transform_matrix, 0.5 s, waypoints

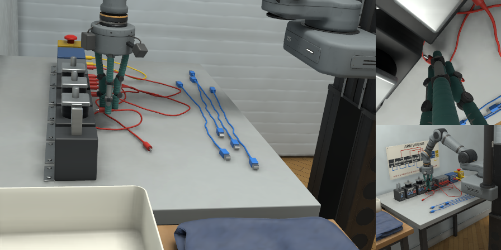R 635 63 54, 1 0 -100, -15 -99 0, 18. Base. Camera 751 1243 495, -24 -90 -37, -97 22 10
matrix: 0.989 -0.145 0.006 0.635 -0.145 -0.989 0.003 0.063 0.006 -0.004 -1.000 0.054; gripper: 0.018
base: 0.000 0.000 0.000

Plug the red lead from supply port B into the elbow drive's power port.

matrix: 0.985 -0.171 0.006 0.643 -0.171 -0.985 0.003 0.065 0.006 -0.004 -1.000 0.054; gripper: 0.014
